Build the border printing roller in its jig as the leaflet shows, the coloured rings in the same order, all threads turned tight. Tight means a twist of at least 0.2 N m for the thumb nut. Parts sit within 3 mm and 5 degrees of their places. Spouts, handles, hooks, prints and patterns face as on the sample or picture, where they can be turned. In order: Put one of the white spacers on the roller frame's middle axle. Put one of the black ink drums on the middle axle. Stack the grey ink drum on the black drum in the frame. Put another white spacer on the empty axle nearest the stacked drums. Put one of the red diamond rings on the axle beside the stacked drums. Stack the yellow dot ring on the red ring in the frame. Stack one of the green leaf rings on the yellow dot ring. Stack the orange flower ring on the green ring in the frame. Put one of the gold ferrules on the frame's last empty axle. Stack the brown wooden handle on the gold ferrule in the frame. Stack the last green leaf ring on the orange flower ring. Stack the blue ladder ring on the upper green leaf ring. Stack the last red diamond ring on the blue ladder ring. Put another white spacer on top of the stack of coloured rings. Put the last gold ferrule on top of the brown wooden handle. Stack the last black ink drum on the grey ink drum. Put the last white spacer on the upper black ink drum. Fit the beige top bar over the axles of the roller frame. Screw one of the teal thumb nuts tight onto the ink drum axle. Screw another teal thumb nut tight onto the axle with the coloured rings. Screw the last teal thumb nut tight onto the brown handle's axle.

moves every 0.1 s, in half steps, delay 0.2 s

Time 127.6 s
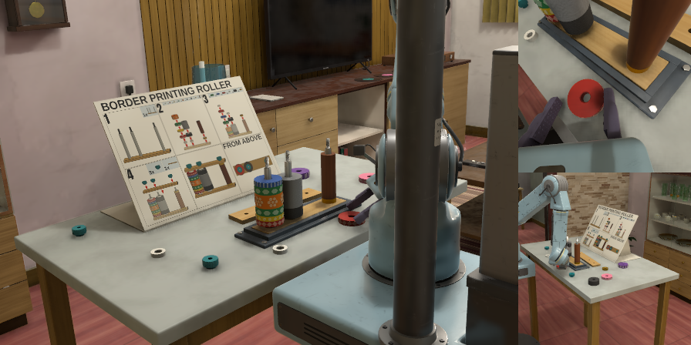C517 R544616553418557496495501600066e579506553

R500500500
hold
R500500500500500500486
hold
hold
hold
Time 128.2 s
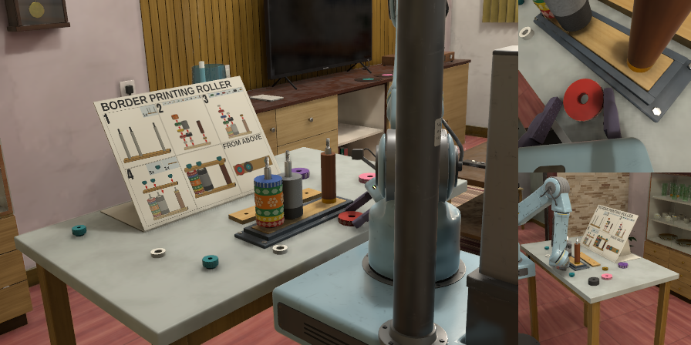C517 R544617553418557496495501600064e579506553

hold
hold
R499484492500488500495
R494468481500472500500
R489452469500454500500
